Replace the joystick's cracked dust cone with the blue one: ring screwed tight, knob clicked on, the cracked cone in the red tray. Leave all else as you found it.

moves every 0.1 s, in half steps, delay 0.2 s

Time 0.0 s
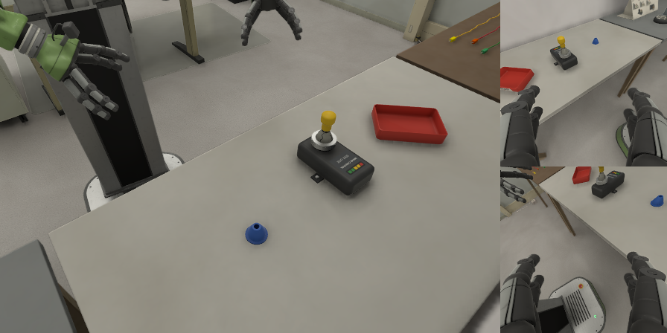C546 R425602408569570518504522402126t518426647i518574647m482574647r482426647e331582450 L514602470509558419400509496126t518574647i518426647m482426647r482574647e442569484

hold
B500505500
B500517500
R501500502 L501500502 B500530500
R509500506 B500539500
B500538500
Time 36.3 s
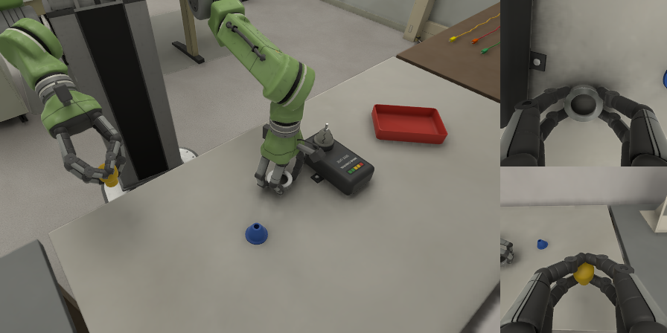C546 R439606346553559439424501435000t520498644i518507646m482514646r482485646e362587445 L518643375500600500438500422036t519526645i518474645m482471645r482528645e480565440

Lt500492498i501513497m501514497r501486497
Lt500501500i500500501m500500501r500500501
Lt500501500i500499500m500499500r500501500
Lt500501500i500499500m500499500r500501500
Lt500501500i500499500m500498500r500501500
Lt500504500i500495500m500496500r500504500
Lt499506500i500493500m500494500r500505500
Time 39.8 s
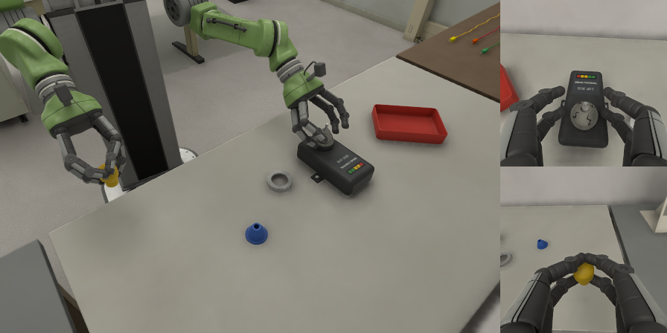C546 R439606346553559439424501435000t520498644i518507646m482514646r482485646e363588444 L545624393553559439425500434055t519536646i518464647m482464647r482536647e456587485

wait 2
Lt500495500i500506500m500506500r500494500
Lt500489500i500511500m500512500r500489500
Lt500488500i500512500m500512500r500488500
Lt500498500i500502499m500502499r500498499
Lt500498499i500506498m500506498r500493498
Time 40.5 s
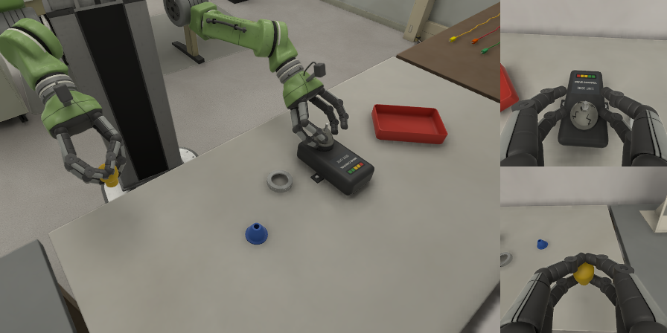C546 R439606346553559439424501435000t520498644i518507646m482514646r482485646e363588444 L545624393553559439425500434046t519531647i518469647m482468647r482531647e456587485

Lt500493497i500512496m500514495r500485495
Lt500486495i500521493m500523492r500477492
Lt500490497i500514495m500518494r500481494
Lt500492498i500510497m500519494r500480494
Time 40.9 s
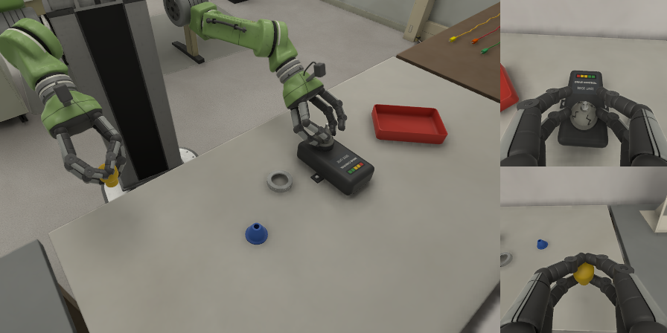C546 R439606346553559439424501435000t520498644i518507646m482514646r482486646e363588444 L545624393553559439425500434030t519524645i518478645m482474646r482526646e456587485

Li500505499m500520494r500478493
Lt500496499i500505499m500521493r500477492
Lt500498500i500503500r500478493
L500500503t500510505i500484507m500501501r500497501
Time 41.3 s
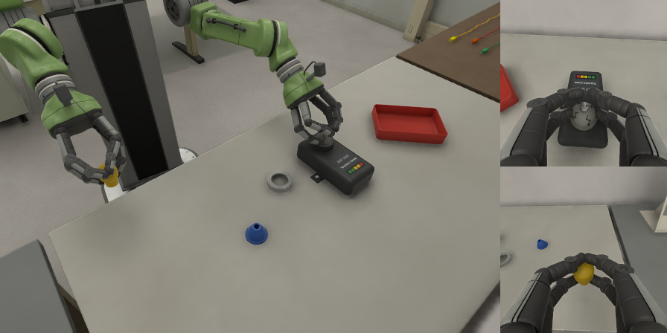C546 R439606346553559439424501435000t520498644i518507646m482514646r482485646e363588444 L545623393553559439425500434001t519512642i518494640m482478646r482524646e456587485

L500494503m500502501r500496501
L498480501m500502501
L498460501r500494500
L502442503m500503500r500494499
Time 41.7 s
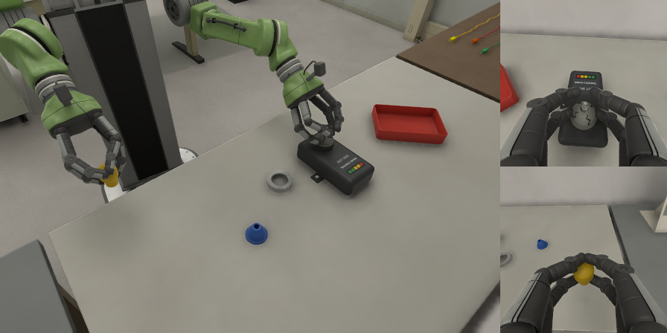C546 R439606346553559439424501435000t520498644i518507646m482514646r482485646e363588444 L545623393553559439425500434021t519520646i518483646m482477647r482525647e456586485

L506430505m500504500r500493499
L523434511r500493498
L547454521500496500500m500506499
L571478531501494502500
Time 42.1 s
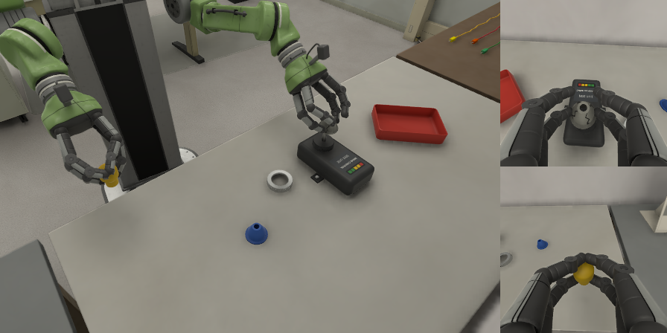C546 R439606346553559439424501435000t520498644i518507646m482514646r482485646e363588444 L546610394553559439425500434025t519521647i518480647m482476648r482523648e457583484

L584500539502494503500m500507498r500493498
L591514541502492503500m500508498
L589526542504492502500m500509497r500493497
L589530542503490500500
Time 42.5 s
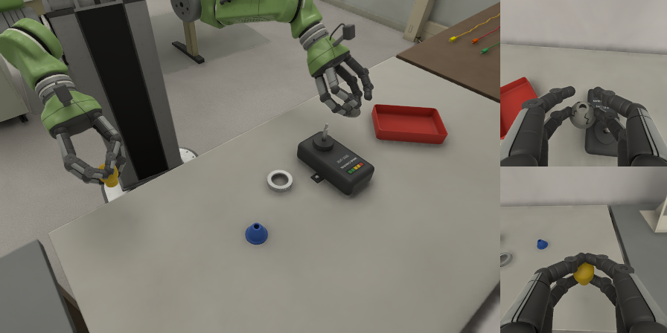C546 R439606346553559439424501435000t520498644i518507646m482514646r482485646e363588444 L562607401555560442427500431025t519521647i518479647m482476648r482523648e467582479

L588534541501490502500m500509497r500492497
L588534541502490503500m500509497
L588534541504490502500m500509497
L587534539504490502500m500510497r500490497
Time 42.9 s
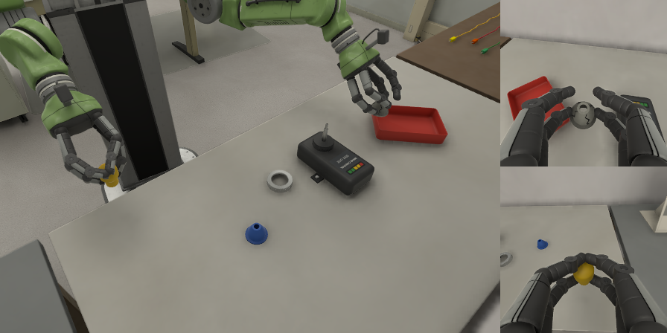C546 R440606346553559439424501435000t520498644i518507646m482514646r482486646e363588444 L582615409557563446432499427025t519521647i518479647m482477647r482523647e479580476

L583532537503492500500
L568526533503492500500m500510496
L546518524m500511496r500489497
L524508513502496499500
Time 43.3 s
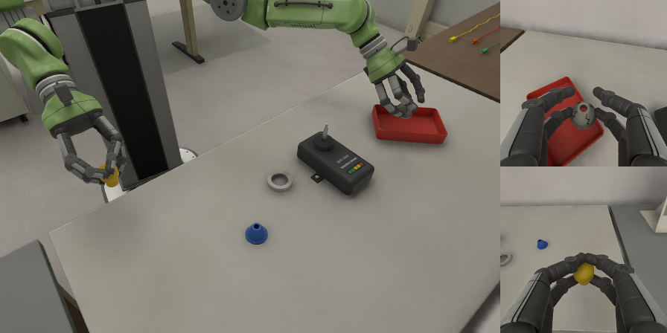C546 R440606346553559439424501435000t520498644i518507646m482514646r482486646e363588444 L601622418559565451437499423025t519521647i518479647m482477647r482523647e493577474

Lr500488497
L498498501m500512497
L497498500500500500500
L497498500r500487496
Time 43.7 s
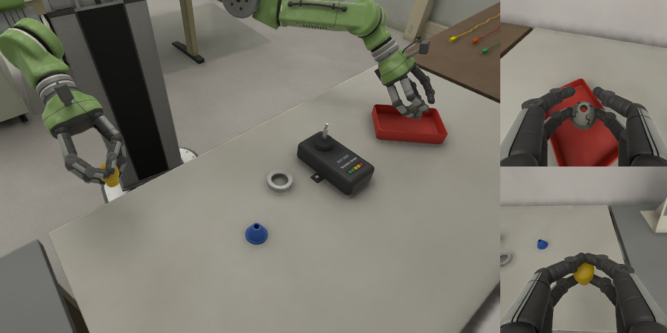C546 R440606346553559439424500435000t520498644i518507646m482514646r482486646e363588444 L606624420560565453438500421025t519521647i518479647m482477646r482523647e496576474

Lm500513496
Lr500486496
Lm500514496
hold
Lr500485496
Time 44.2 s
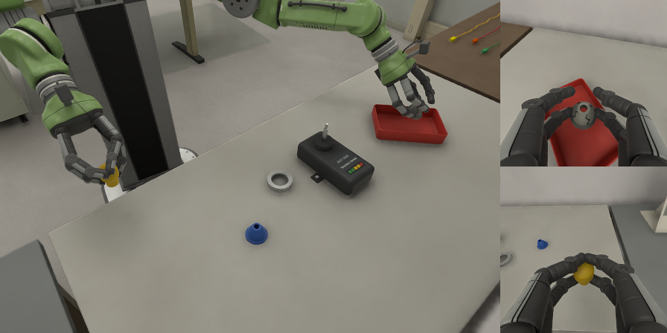C546 R440606346553559439424500435000t520498644i518507646m482514646r482486646e363588444 L606624420560565453438500421025t519521647i518479647m482477647r482523647e496576474

Lm500515496r500485495
hold
L497496500r500485495
Lm500516495r500484495
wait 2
Re498488501 L497508502m500517495r500483495e504486499
L500522503r500483494e506490498
L500538503
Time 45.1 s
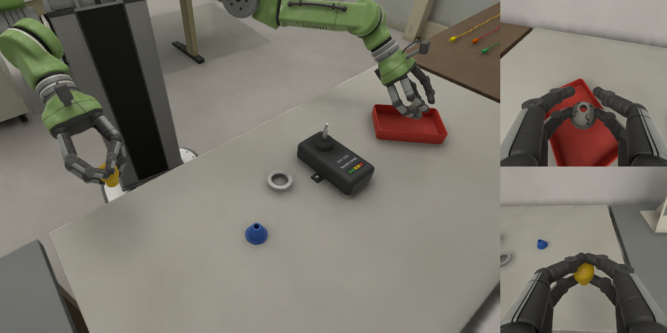C546 R440606346553559439424500435000t520498644i518507646m482514646r482486646e363588444 L606624420560565453438500421025t519521647i518479647m482477647r482523647e496576474

L498554504m500518494r500482494
L500546500
L498538501
L496522501m500519494
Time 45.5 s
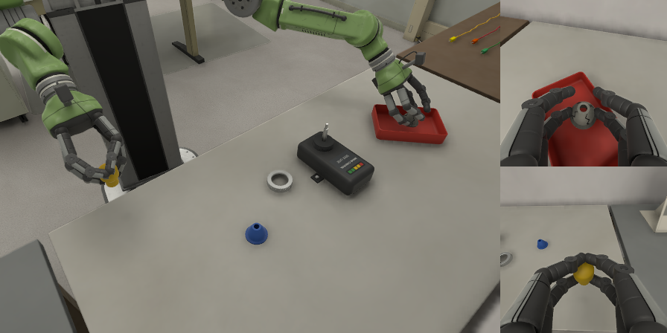C546 R440606346553559439424501435000t520498644i518507646m482514646r482486646e362587445 L606634420559565453438500421025t519521647i518479647m482477647r482523647e498576474

L497510502r500481493
hold
Lm500520493
Lr500480493
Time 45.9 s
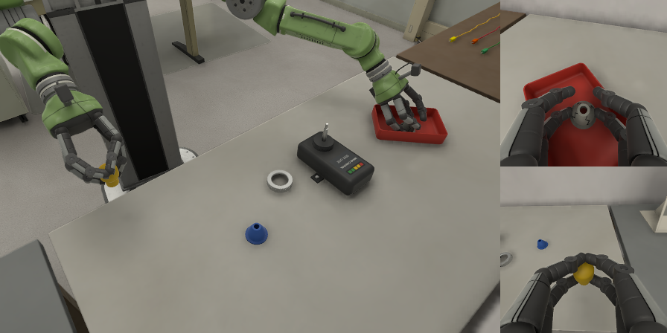C546 R440606346553559439424501435000t520498644i518507646m482514646r482486646e362587445 L607638420560565453438500421025t519521647i518479647m482477647r482523647e499577473

hold
Lt500503500i500497500m500518493r500482493
Lt500509500i500491500m500512495r500488494
Lt500509500i500490500m500509495r500491495
Lm500507496r500492495
Lt500503500m500506496r500494496
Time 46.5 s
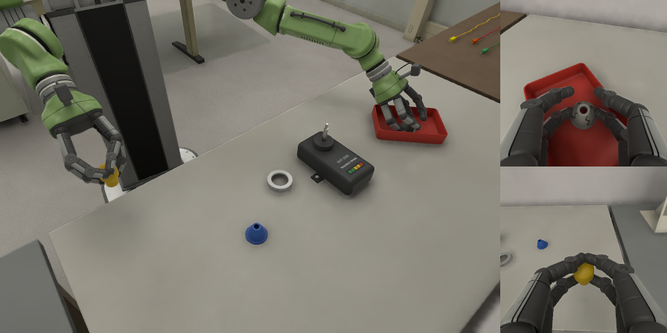C546 R440606346553559439424501435000t520498644i518507646m482514646r482486646e362587445 L607638420560565453438500421031t519524647i518477647m482477647r482523647e499577473

Lm500504498r500495498
L497498500m500503499r500496499
L497490500m500502500r500497500
L497478500m500501500r500499500
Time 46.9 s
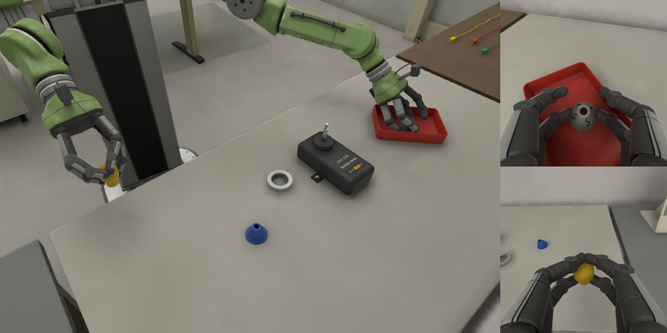C546 R440606346553559439424501435000t520498644i518507646m482514646r482486646e362587445 L606639420560565453438500421045t519531647i518469647m482476644r482524644e499577473

L497452500500502500500m500499500r500500501
L493428497499504498500m500498501r500501501
L478422486499508498500m500497501r500503501
L459428470497510500500m500496501r500503500
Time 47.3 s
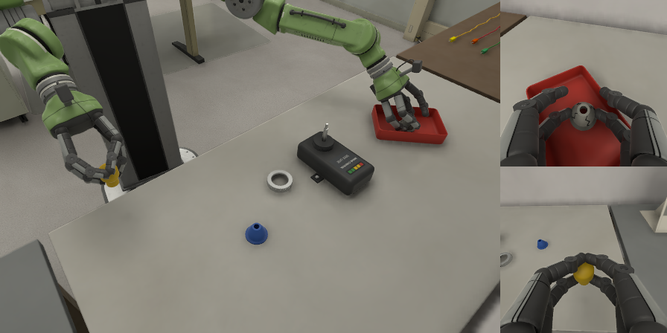C546 R440606346553559439424500435000t520498644i518507646m482514646r482486646e362587445 L606634420559566453438500422046t519531647i518469647m482476645r482524645e498576474

L440438454497512500500m500496501r500505501
L428450443499512498500m500496501
L423456440499512498500r500503501
L422456438496512498500
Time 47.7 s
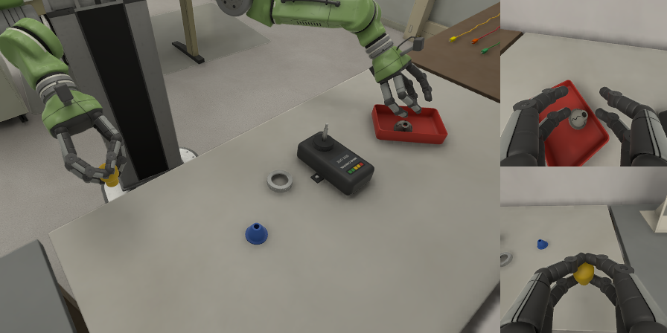C546 R440606346553559439424500435000t520498644i518507646m482514646r482486646e362587445 L598619414556564448433499426046t519531647i518469647m482472646r482527646e491575474

L419460438496514498500r500501500
L419466438497514500500r500501500
L418476436497514500500
L416486434497514500500
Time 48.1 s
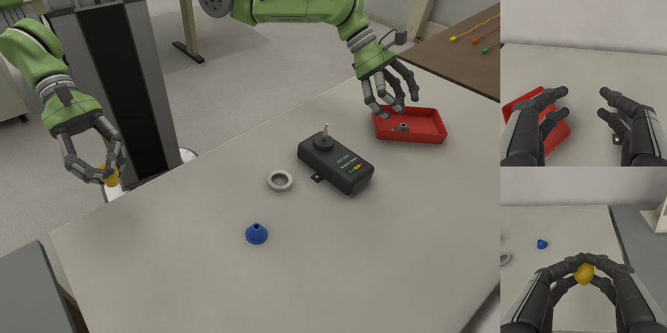C546 R440606346553559439424500435000t520498644i518507646m482514646r482486646e362587445 L579609399552563442426500433046t519531647i518469647m482470646r482530647e479576473

L414494434497514500500
L414498434496514498500
L414500434496514498500
L415500435497514500500
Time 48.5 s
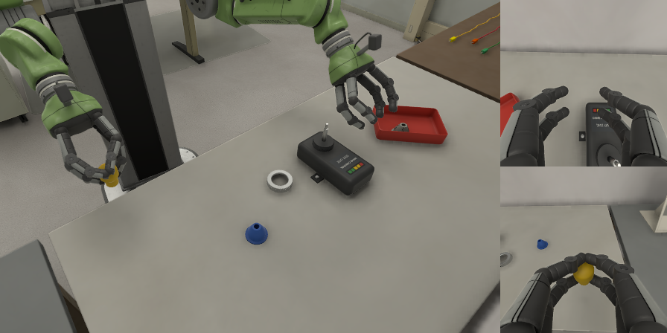C546 R440606346553559439424501435000t520498644i518507646m482514646r482486646e362587445 L563607386547561437420499440046t519531647i518469647m482470647r482531647e473577473

L415500435497516500500
L416502434497516500500
L419514438497514500500
L420526439496514498500
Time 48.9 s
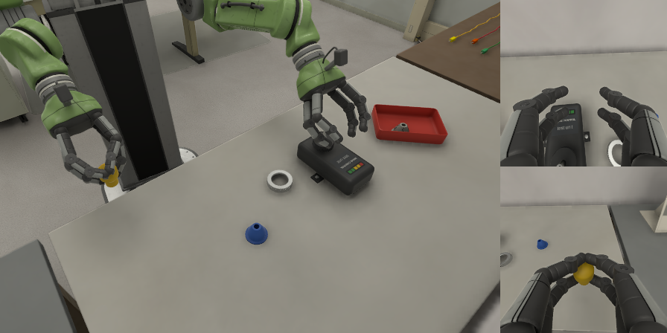C546 R439606346553559439424501435000t520498644i518507646m482514646r482486646e362587445 L544607371541560431414499448046t519531647i518469647m482470647r482531647e467578471

L423538440496514498500
L425546443497514500500
L426550444497514500500
L426550444499514498500
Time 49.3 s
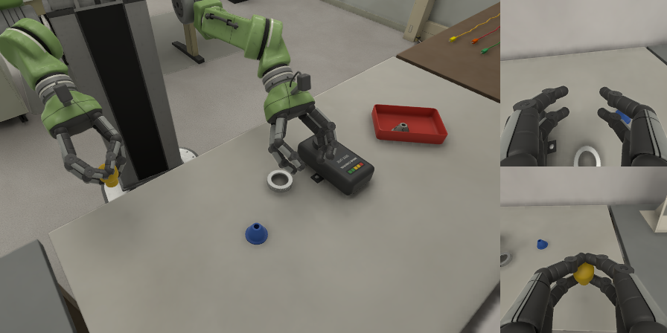C546 R439606346553559439424501435000t520498644i518507646m482514646r482486646e362587445 L525614355534558426409499458046t519531647i518469647m482470647r482531647e464580467

L430544447498514497500
L439538455496512498500
L458528469497508500500
L476516483498506501500
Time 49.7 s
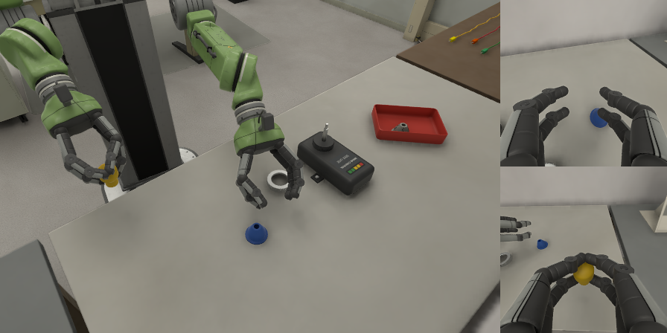C546 R439606346553559439424501435000t520498644i518507646m482514646r482486646e362587445 L509624343527556422405501468046t519531647i518469647m482470647r482531647e462582462

L489504495
L496500501500502500500
hold
hold
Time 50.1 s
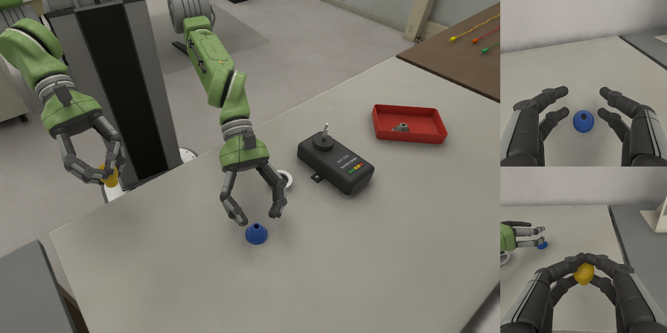C546 R439606346553559439424501435000t520498644i518507646m482514646r482486646e362587445 L505628339524556420404500471046t519531647i518469647m482470647r482531647e462582461

hold
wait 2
L502500503
hold
hold
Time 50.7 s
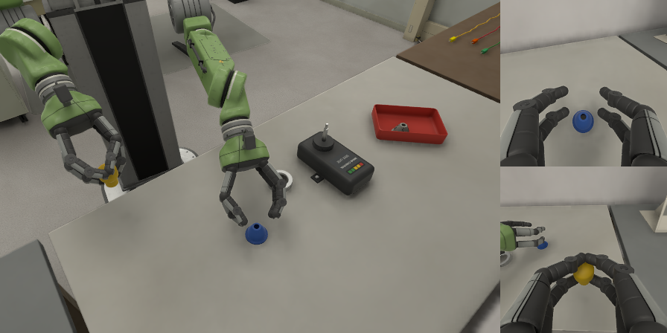C546 R439606346553559439424501435000t520498644i518507646m482514646r482486646e362587445 L505628339524556420404500471046t519531647i518469647m482470647r482531647e462582460

hold
L498508501t500504500i500496500m500496500r500504500
L500518500
L500532500t500503500
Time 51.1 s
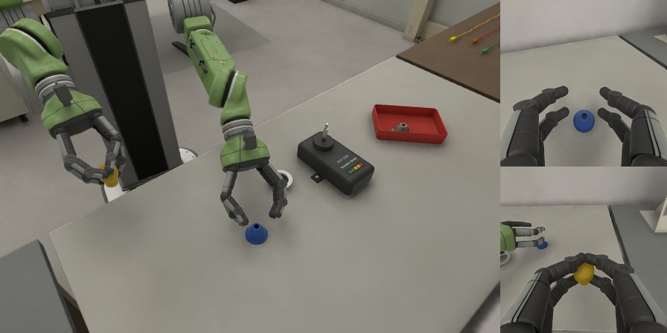C546 R439606346553559439424501435000t520498644i518507646m482514646r482486646e362587445 L505629339524556420404500471047t519532647i518468647m482469647r482531647e462582460

L502540499
L500540500
L500530500
L498522501
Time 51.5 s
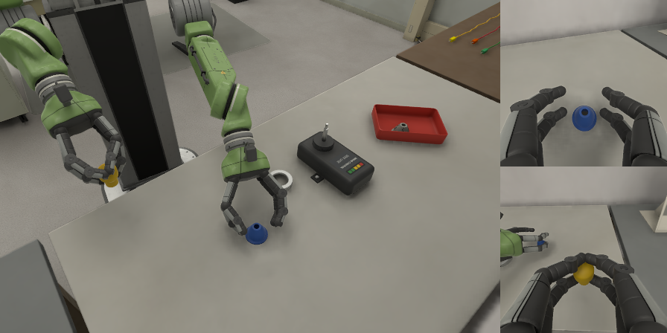C546 R439606346553559439424501435000t520498644i518507646m482514646r482486646e362587445 L505636339524556420404500471053t519535647i518465647m482466646r482534647e463583459

L498510501
hold
hold
hold
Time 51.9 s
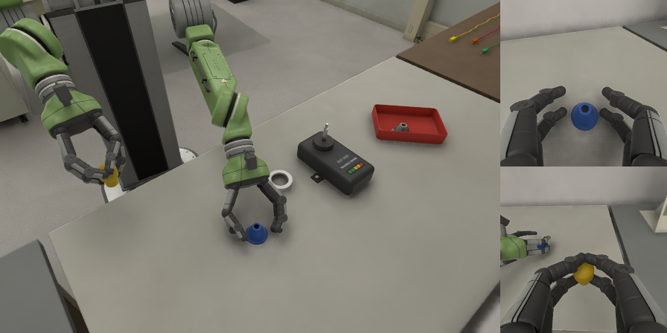C546 R439606346553559439424501435000t520498644i518507646m482514646r482486646e362587445 L505639339524555420404500471053t519535647i518465647m482466646r482534646e463584458

L500502503
Lm500499500
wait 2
Lt500494500i500506500m500505500r500495500
Lt500489500i500511500m500511500r500489500
Lt500488500i500512500m500512500r500488500
Lt500498500i500503500m500502500r500497500
Lt500494498i500509497m500509498r500491498
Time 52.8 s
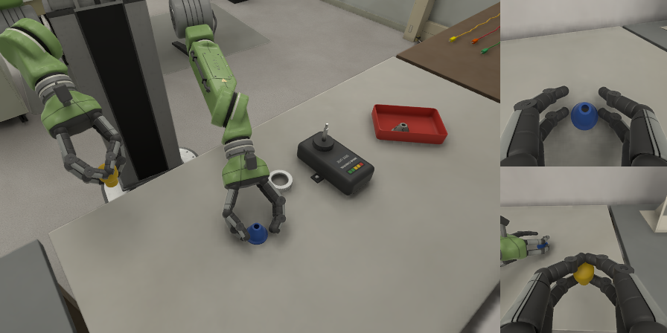C546 R439606346553559439424501435000t520498644i518507646m482514646r482486646e362587445 L505639339524555420404500471039t519527647i518472647m482471647r482529647e463584458

Lt500489496i500516494m500517494r500483494
Lt500484495i500522492m500523492r500477492
Lt500487496i500517494m500522492r500477492
Li500511496m500523492r500477492
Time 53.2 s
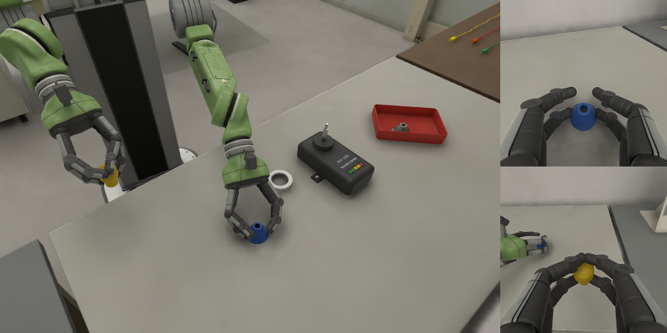C546 R439606346553559439424501435000t520498644i518507646m482514646r482486646e362587445 L505639339524555420404500471009t519514643i518489642m482477645r482524645e463584458

Lt500511505i500484507m500502502r500498502
L500498503r500497501
L500492503r500497501
L500472503t500504501m500504500r500495500
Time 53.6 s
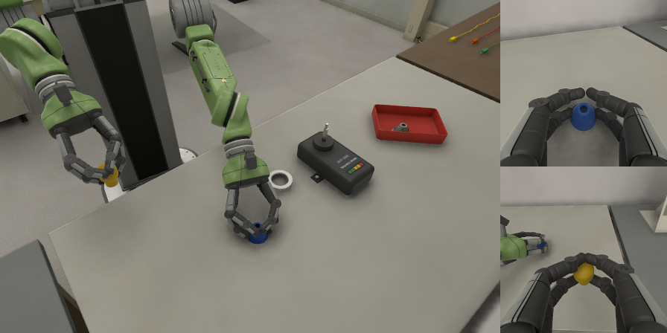C546 R439606346553559439424501435000t520498644i518507646m482514646r482486646e362587445 L505639339524555420404500471008t519514645i518490643m482477647r482524647e463584458

L500442500
L503422508m500505499r500495499e496494515
L511418519500496500500r500494499
L525426539500490500500m500506498r500494498
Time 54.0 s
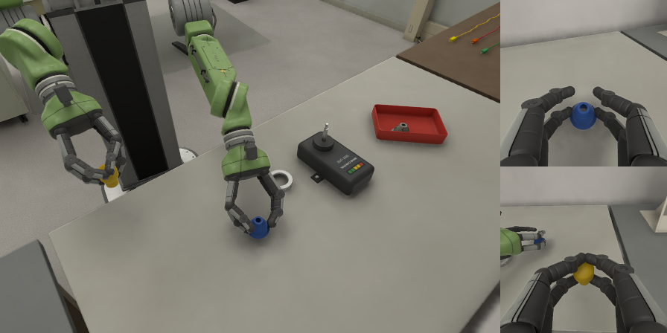C546 R439606346553559439424501435000t520498644i518507646m482514646r482486646e362587445 L505631339524556420404500471026t519521647i518479647m482476648r482524648e463583459

L543442560500484500500r500493498
L554458577500480500500m500507498
L559462583500478500500r500493498
L560464585500478500500m500508498
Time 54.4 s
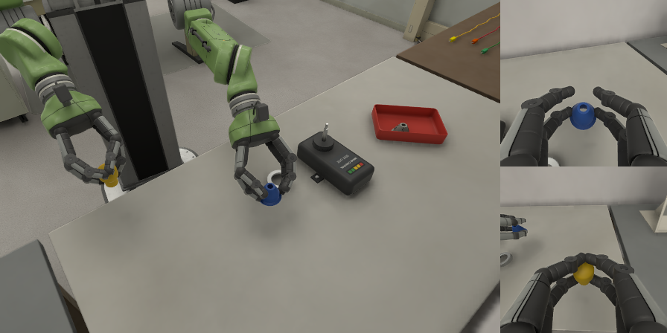C546 R439606346553559439424501435000t520498644i518507646m482514646r482486646e362587445 L514616351532556423408500461026t519521647i518479647m482476648r482523648e461582469

L560464585499478498500m500509497r500492497
L560468585499478498500
L559474583500480500500
L558484582500482500500m500509497r500491497
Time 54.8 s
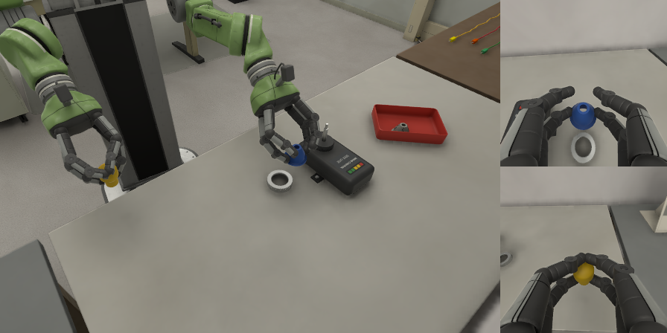C546 R439606346553559439424501435000t520498644i518507646m482514646r482486646e362587445 L526609367542555428414500449026t519521647i518479647m482477647r482523647e459581477

L556496578500484500500m500510497r500490497
L551504572502486499500
L545508564502488499500
L535508549500490500500m500511497r500489497
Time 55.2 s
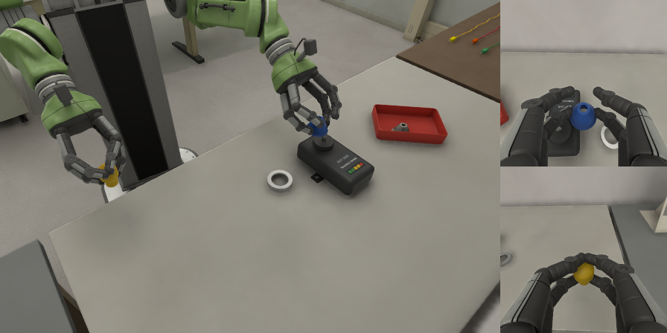C546 R439606346553559439424501435000t520498644i518507646m482514646r482486646e363587444 L538607385551556434421499439026t519521647i518479647m482477647r482523647e456581483

L518510529500494500500
L506508513m500512496r500488496
L501502504
hold
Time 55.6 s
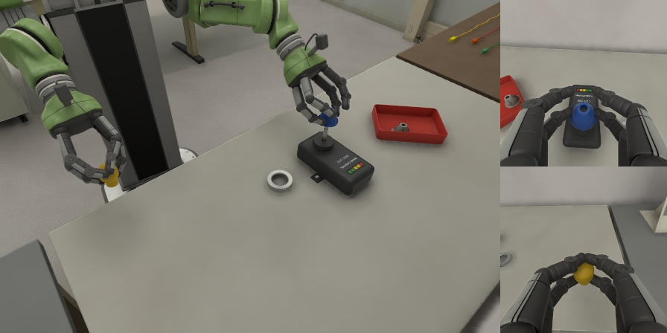C546 R440606346553559439424501435000t520498644i518507646m482514646r482486646e363587444 L545609393554556437424500435026t519521647i518479647m482477647r482523647e455581486

Lm500513496r500487496
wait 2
L500504500m500514496r500486496
L500510500
L500520500
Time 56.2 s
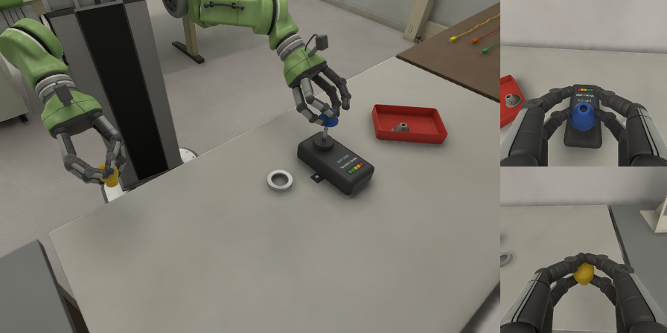C546 R439606346553559439424501435000t520498644i518507646m482514646r482486646e363587444 L545609393554556437425500434026t519521647i518479647m482477647r482523647e455581486

L498530501m500515496r500485496
L498532501
L498532501m500515495r500485495
L498530501m500516495r500484495
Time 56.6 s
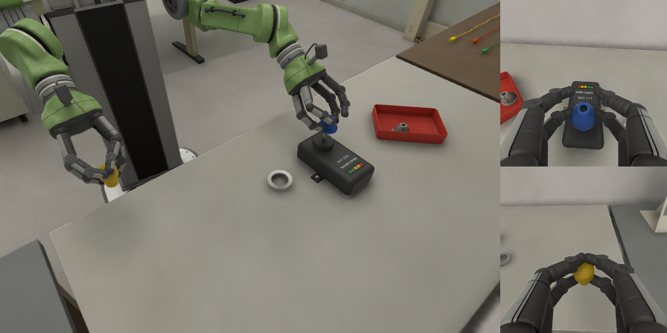C546 R440606346553559439424501435000t520498644i518507646m482514646r482486646e363587444 L545615393554556437425500434026t519521647i518479647m482477647r482523647e455582486

L498524501
L500522503
L501518502m500516495r500483495
L501514502r500482494
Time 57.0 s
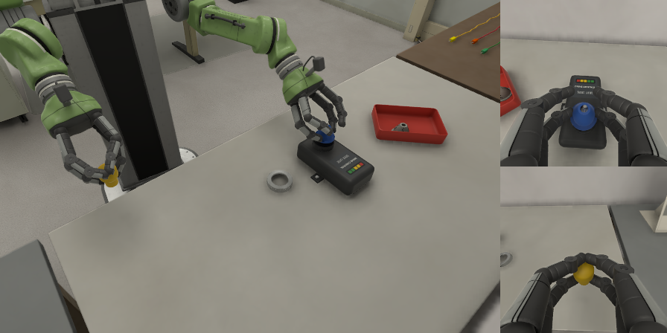C546 R439606346553559439424501435000t520498644i518507646m482514646r482486646e363587444 L545621393554556437424500434026t519521647i518479647m482478647r482524647e455584486

L500508503
L500504503m500516495r500481494
hold
Lr500480493
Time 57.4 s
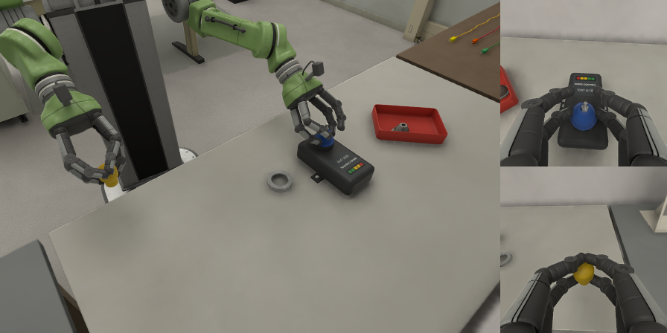C546 R439606346553559439424501435000t520498644i518507646m482514646r482486646e363587444 L545623393555555437425500434026t519521647i518479647m482478647r482524647e455584486

hold
hold
Lm500517495r500479493
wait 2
Lr500478492
hold
Lr500477492
hold
Lm500518494r500476491
hold
Lt500505500i500495500m500513495r500481492
Lt500511500i500489500m500506496r500487494
Lt500515500i500485500m500498497r500494495
Lt500512500i500487500m500495498r500498496
Lm500493500r500500498
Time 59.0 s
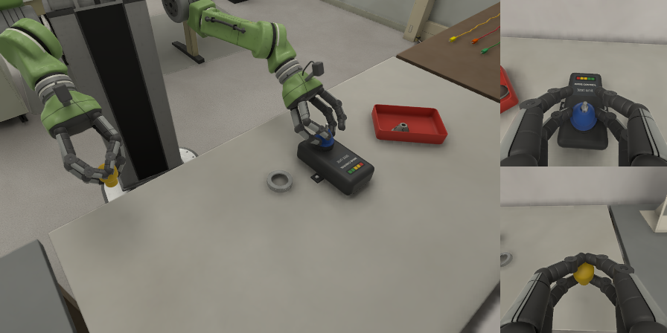C546 R439606346553559439424501435000t520498644i518507646m482514646r482486646e363587444 L545623393555555437425500434035t519526647i518475647m482478646r482524646e455584485

Lm500491501r500503499
Lm500490501r500505500
Lm500492502r500506501
Lm500494502r500508502
